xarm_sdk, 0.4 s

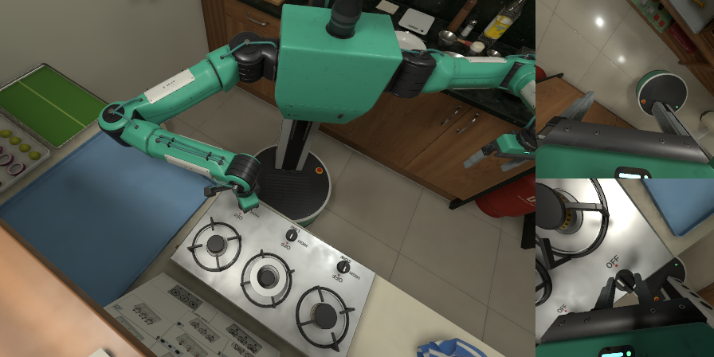R 443 -229 107, -1 -2 -100, -87 -49 1, 35. L 312 504 245, 0 0 -100, 0 -100 0, 110. Base. Camera 726 -187 833, -46 4 -89, -6 100 7
right.set_servo_cartesian([443.1, -228.8, 106.8, 179.2, -0.6, -60.4])
right.set_gripper_position(269)
left.set_servo_cartesian([312.3, 504.5, 244.8, -180.0, 0.1, 0.0])
left.set_gripper_position(850)
base.move(0.0, 0.0, 0.0)

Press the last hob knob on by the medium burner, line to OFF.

right.set_servo_cartesian([442.4, -229.1, 91.4, 179.3, -0.6, -60.4])
right.set_gripper_position(0)
left.set_servo_cartesian([312.1, 504.4, 245.0, -180.0, 0.1, 0.0])
